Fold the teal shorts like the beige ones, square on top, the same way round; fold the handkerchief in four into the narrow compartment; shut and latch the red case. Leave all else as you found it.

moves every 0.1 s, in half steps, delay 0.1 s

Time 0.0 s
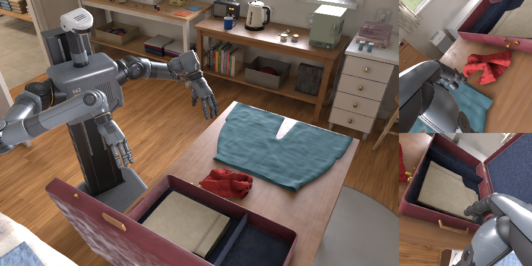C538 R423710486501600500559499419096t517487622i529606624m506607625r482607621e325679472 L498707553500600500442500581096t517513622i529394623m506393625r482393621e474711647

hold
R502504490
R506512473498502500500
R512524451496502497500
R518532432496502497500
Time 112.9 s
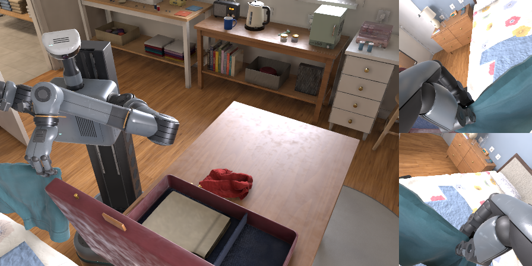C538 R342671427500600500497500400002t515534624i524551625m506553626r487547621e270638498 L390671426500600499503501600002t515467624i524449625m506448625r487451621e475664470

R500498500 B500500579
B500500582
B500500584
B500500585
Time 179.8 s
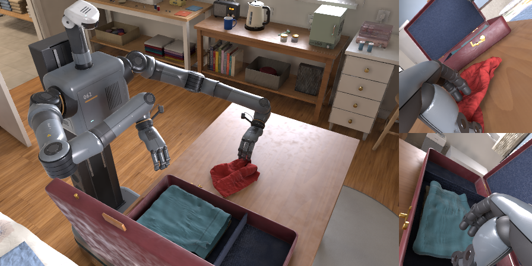C538 R461712477505600493553492415036t517520623i526573625m506573624r485573621e395664428 L547755534481591463542541581047t517486624i526422625m506422625r485422621e490696596

L491506514502506500500t500503500
L496506509502504500500
hold
Lt500503501
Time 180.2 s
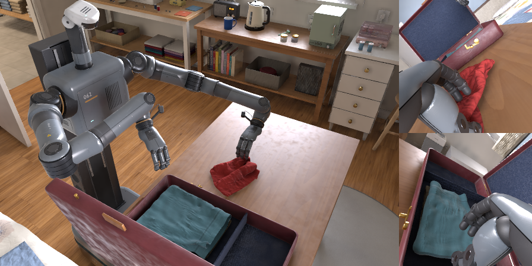C538 R461712477505600493553492415036t517520623i526573625m506573624r485573621e395664428 L546755535480592465544540580047t517485624i526422625m506422625r485422621e490695596

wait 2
L498506500504500499500t500503500
L498508500509500498500
L498508500511500494500t500502500
L496508497514500493500
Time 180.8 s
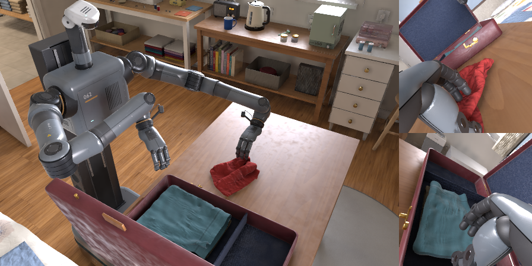C538 R461712477505600493553492415036t517520623i526573625m506573624r485573621e395664428 L545755535482593468545536582046t517485624i526422625m506422625r485422621e490695598

L496508497516500491500
L498508498518500491500e499488516
L498508498516500491500
L498508498516500491500
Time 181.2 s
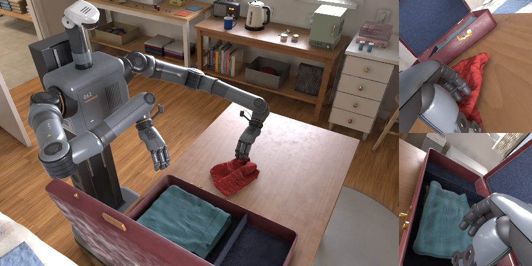C538 R461712477505600493553492415036t517520623i526573625m506573624r485573621e395664428 L545756535488597480547523585046t517485624i526422625m506422625r485422621e489693601

L498508498516498491500t499502500
L498508498516498491500
L498508498516500491500
L498508498516500491500
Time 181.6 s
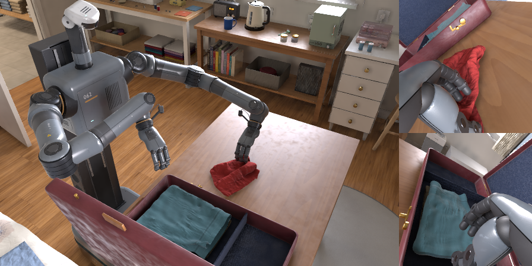C538 R461712477505600493553492415036t517520623i526573625m506573624r485573621e395664428 L545757534494599490548511587046t517485624i526422625m506422625r485422621e489692603

L498506498513500495500
L500504500509500496500
L500504500
Lt500501499
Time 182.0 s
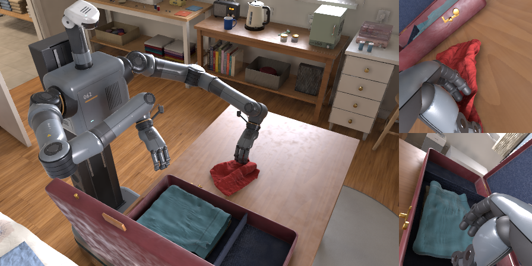C538 R461713477505600493553492415036t517520623i526573625m506573624r485573621e395664428 L545758534500600500548500588047t516486624i526422625m506422625r485422621e490691603

Lt500499500
hold
Lt500497500i500503500m500503500r500503500
Lt500495500i500505500m500505500r500505500
Lt500495500m500505500
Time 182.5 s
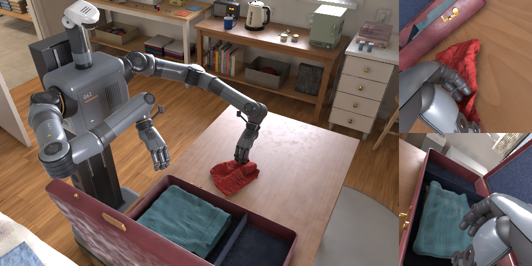C538 R461712477505600493553492415036t517520623i526573625m506573624r485573621e395664428 L545758534500600500548500588043t516484624i526424625m506425625r485424621e490691603

Lt500495500i499505500m500505500r500505500
Lt500496500i499506500m500505500r500505500
Lt500496500m500505500r500505500
Lt500496500i499506500m500505500r500505500
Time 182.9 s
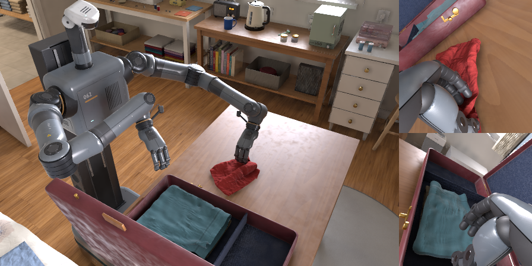C538 R461712477505600493553492415036t517520623i526573625m506573624r485573621e395664428 L545758534500600500548500588032t516479624i526430625m506431625r485430621e490691603

Lt500495500i499506500m500505500r500505500
Lt500495500i499506500m500505500r500505500
Lt500495500i499506500m500505500r500505500
Lt500495500i499506500m500505500r500505500
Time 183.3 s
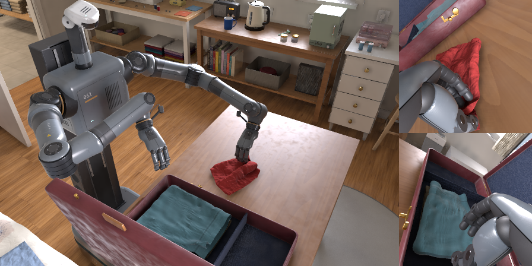C538 R461712477505600493553492415036t517520623i526573625m506573624r485573621e395664428 L545758534500600500548500588022t516474624i525435625m506437625r486435621e490691603

Lt500495500i499507500m500505500r500505500
Lt500494500i499507500m500505500r500505500
Lt500494500i499507499m500505500r500505500
Lt500494500i499508499m500505500r500505500
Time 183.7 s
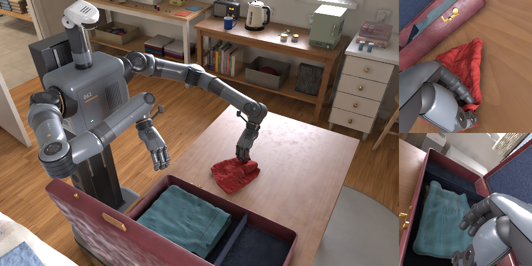C538 R461712477505600493553492415036t517520623i526573625m506573624r485573621e395664428 L545758534500600500548500588008t516468624i524443625m506444625r486442621e490691603

Lt500493499i499507499m500505500r500505500
Lt500493499i499506499m500505500r500505500
Lt500493500i500505499m500505500r500506500
Lt501496499i500503499m500501499r501506500
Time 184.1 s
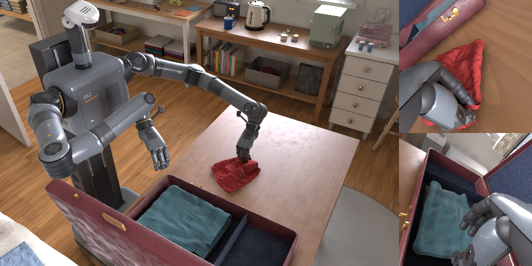C538 R461712477505600493553492415036t517520623i526573625m506573624r485573621e395664428 L545758534500600500548500588000t516465624i524448625m506448625r487448621e490691603

Lt502483494i499511496m500505497
Lt504470487i499518492m500509495
Lt505462482i498522490m500512495
Lm500511495
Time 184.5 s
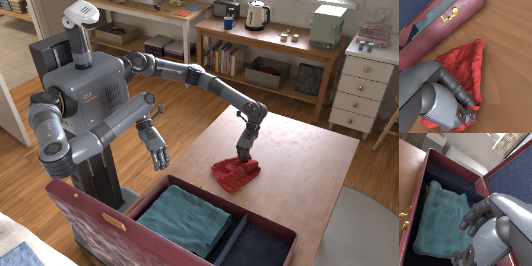C538 R461712477505600493553492415036t517520623i526573625m506573624r485573621e395664428 L545758534500600500548500588000t516464624i524449625m506450624r487452621e490691603

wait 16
Lm500511494
hold
hold
Rt500494500i501505500m500506500r500505500 L500496500
Rt500489500i501511500m500512500r499511500e500490498 L500488500
R500498500502498498500t500484500i501515500m500516500r499514500 L500476498498500502500
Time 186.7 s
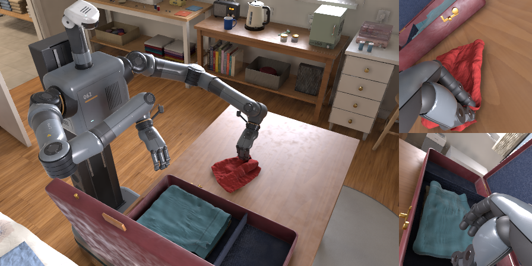C538 R461713477505600493553492415042t517518623i526576625m506576625r485576621e395663428 L545758535500600501548500588000t515463624i524450625m506450625r487453621e490691604

R500496500r499512500 L498466498
R498496502500498498500 L499462496498498502500
R500496502500498498500i500502500 L497460495498498502500
R502496500503498496500 L497456495496498501500e501478515
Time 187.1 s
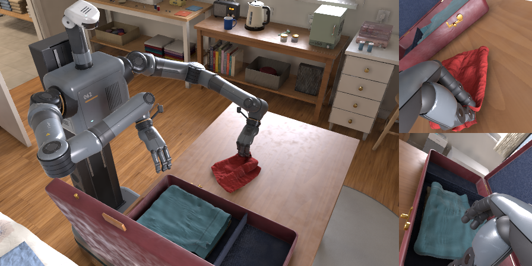C538 R461712478506600494554492416069t517504624i527589625m506590625r484590621e394662427 L544751534499600499547502588000t515463624i524450625m506450625r487453621e490688606

R502496500503498495500 L499456496496496501500
R500494502504494493500 L495452493493490503500
R499494504506490491500 L493448493489484504500
R503494505506490489500 L494444491487480504500
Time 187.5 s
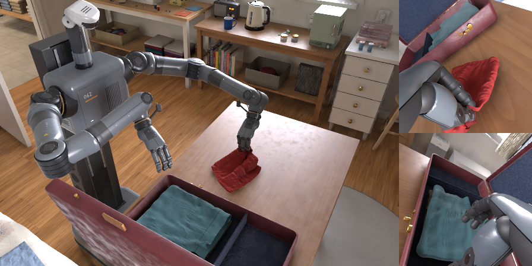C538 R461711478511599497557492418070t517503623i527590625m506590624r484590621e390662426 L543741532498600495543506590000t515463624i524450625m506450625r487453621e489684611

R503494507507490487500 L492442488489480504500
R505492507507490487500 L493438486489482502500
R506492509506490489500 L491438484487482502500
R508492510506490489500 L491436482487482504500e491472527
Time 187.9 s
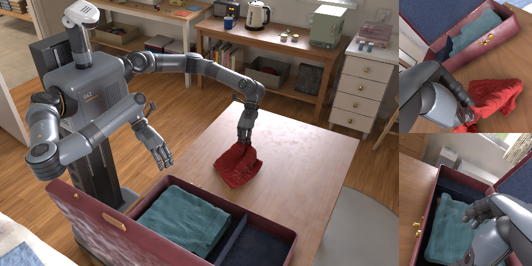C538 R463709480519598503562490422070t517503623i527590625m506590624r484590621e386662424 L542727529497599485529515595000t515463624i524450625m506450625r487453621e487680617

R508492510507490487500 L491434482487482504500
R509492508507490487500 L493432484489482504500
R508492510508490489500 L493434484489482504500
R508494510508490489500 L493434486487482502500
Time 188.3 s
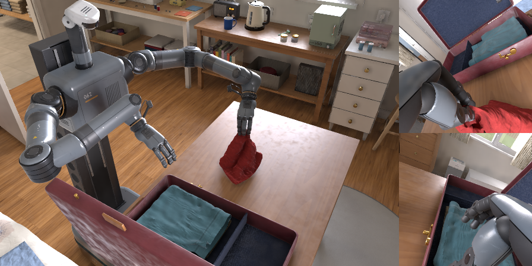C538 R465707482528596510567488427070t517503623i527590625m506590624r484590621e382663422 L540713525497597477515524596000t515463624i524450625m506450625r487453621e485674622

R509496508507490487500 L494434489487482502500
R507496507507490487500 L496436491487480502500
R505496507508490489500 L496438491488480500500e485458525
R507496507508490489500 L496438491490480498500
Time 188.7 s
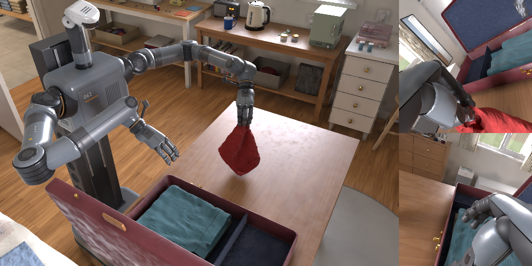C538 R467706484535592517571486431070t517503623i527590625m506590624r484590621e377664421 L539699523500595468501532595000t515463624i524450625m506450625r487453621e482666627

R507496507508490489500 L496436491490478498500
R507496507508488489500 L496436491488478498500
R507496507508488489500 L495438493489480496500
R507498507508490489500 L495436493489480496500
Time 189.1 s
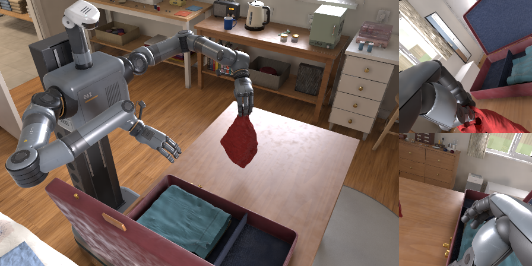C538 R469705486540588526576484437070t517503623i527590625m506590624r484590621e372665420 L538685520507592461487540591000t515463624i524450625m506450625r487453621e478656631

R507498507508490489500 L497436493490478498500
R507498507510490490500 L497436493490478498500
R509496508510490490500 L497438493488480498500
R509498508508490489500 L497436493488480498500
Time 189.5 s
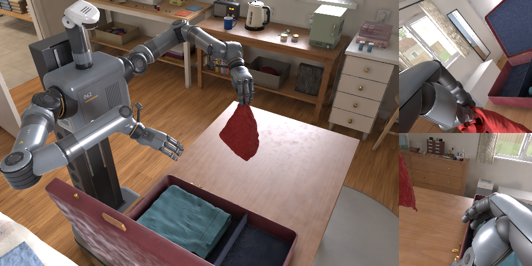C538 R470705488544583535579483441070t517503623i527590625m506590624r484590621e368667420 L538671519516588456473547584000t515463624i524450625m506450625r487453621e472645633

R507500507506490489500 L499438494490478498500
R505500505506492493500 L499450496493482496500
R503498505505494495500 L498464498492488498500
L500482498
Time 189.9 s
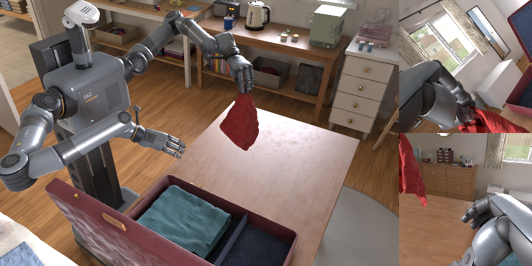C538 R472704490547578542582480446070t517503623i527590625m506590624r484590621e366668420 L537659518524585453463553576000t515463624i524450625m506450625r487453621e468637633

hold
L502500500
hold
hold
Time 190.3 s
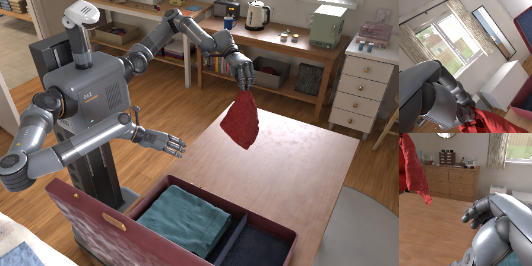C538 R472704490547577543582480447070t517503623i527590625m506590624r484590621e365668420 L538658517524584452462554575000t515463624i524450625m506450625r487453621e468637633

hold
R500500500
hold
hold
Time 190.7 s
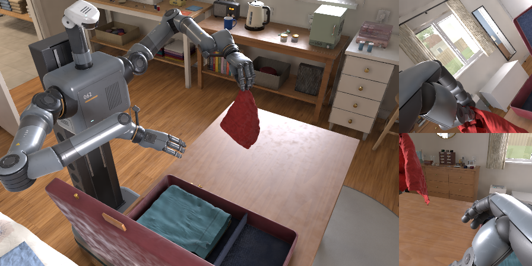C538 R472704490547577543582480446070t517503623i527590625m506590624r484590621e365668420 L538657517524584452462554575000t515463624i524450625m506450625r487453621e468637633

hold
hold
hold
hold
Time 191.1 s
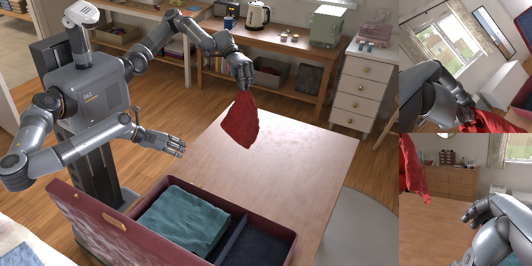C538 R472704490547577543582480446070t517503623i527590625m506590624r484590621e365668420 L538657517524584452462554575000t515463624i524450625m506450625r487453621e468637633

hold
hold
hold
hold
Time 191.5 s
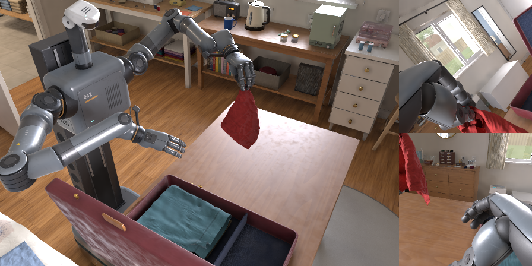C538 R472704490547577543582480446070t517503623i527590625m506590624r484590621e365668420 L538658517524584452462554575000t515463624i524450625m506450625r487453621e468637633

hold
hold
hold
hold
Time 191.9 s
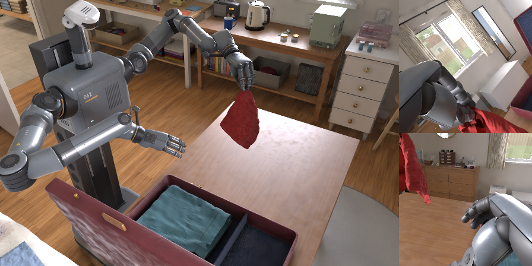C538 R472704490547577543582480446070t517503623i527590625m506590624r484590621e365668420 L538658517524584452462554575000t515463624i524450625m506450625r487453621e468637633

hold
L500508498500494498500
L497518493500488498500
L492526488500486500500
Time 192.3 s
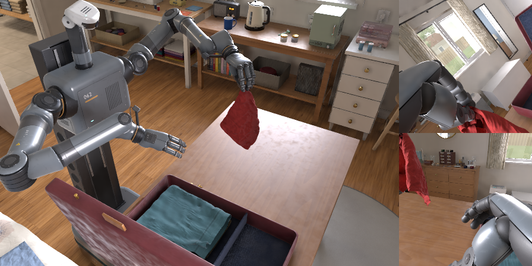C538 R472704490547577543582480446070t517503623i527590625m506590624r484590621e365668420 L538660517527584453459554574000t515463624i524450625m506450625r487453621e467636633

L489532484498484500500
L491536482498480498500
L492538480498478498500
L492536480496478497500
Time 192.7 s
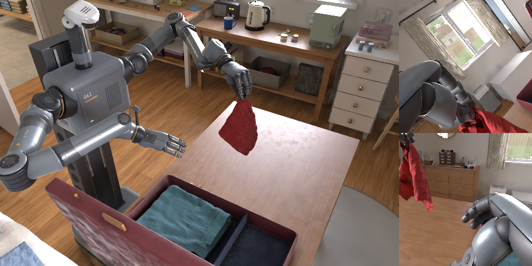C538 R472704490547577543582480446070t517503623i527590625m506590624r484590621e365668420 L536667513534584457449554567000t515463624i524450625m506450625r487453621e472646633

L492538480496478499500
L492536480498478498500
L490536480500478498500
L489538482498478498500
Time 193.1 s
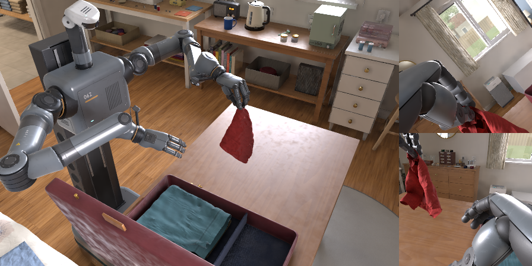C538 R472704490547577543582480446070t517503623i527590625m506590624r484590621e365668420 L534675510540583462441556558000t515463624i524450625m506450625r487453621e478660631

L489540482498480500500
L490540480500480500500
L490538480500478498500
L491532482498482498500
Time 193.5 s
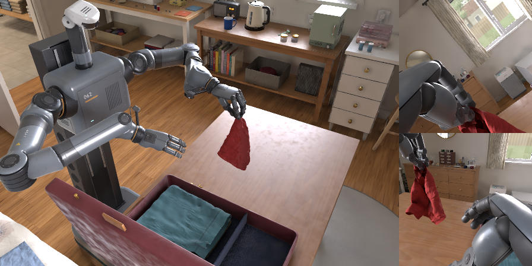C538 R472704490547577542582480446070t517503623i527590625m506590624r484590621e365668420 L532684505547582469432557546000t515463624i524450625m506450625r487453621e485677621

L495524487498486500500
L497514493500492500500
L498506498
hold
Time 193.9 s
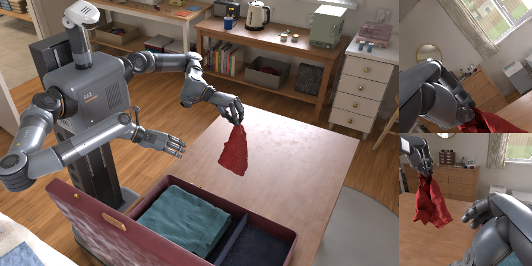C538 R472704490547577543582480446070t517503623i527590625m506590624r484590621e365668420 L531688503550582472429557541000t515463624i524450625m506450625r487453621e487682617

hold
hold
hold
hold
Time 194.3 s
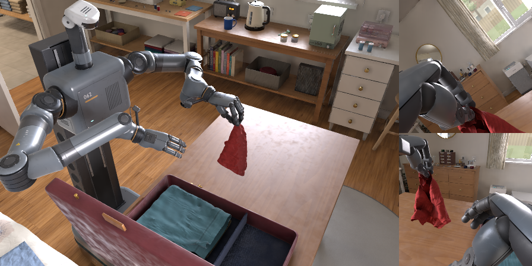C538 R472704490547577543582480446070t517503623i527590625m506590624r484590621e365668420 L531688503550582472429557541000t515463624i524450625m506450625r487453621e487682617

hold
hold
hold
hold
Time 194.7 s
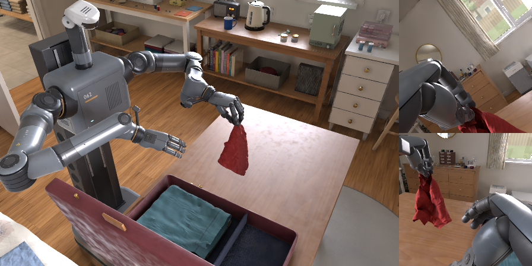C538 R472704490547577543582480446070t517503623i527590625m506590624r484590621e365668420 L531688504550582472429557541000t515463624i524450625m506450625r487453621e487682617

hold
hold
hold
hold
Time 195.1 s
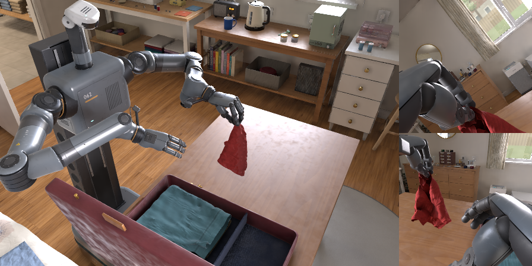C538 R472704490547577543582480446070t517503623i527590625m506590624r484590621e365668420 L531688504550582472429557541000t515463624i524450625m506450625r487453621e487682617

hold
hold
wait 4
Re502482498
Re506456499 Le502490502
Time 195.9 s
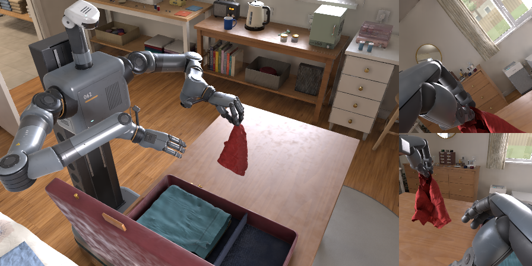C538 R472704490547577543582480446070t517503623i527590625m506590624r484590621e365668420 L531688504550582472429557541000t515463624i524450625m506450625r487453621e487682617

Re512444500
Re512440502 Le500498500
R500500500e509440504
Re513442509
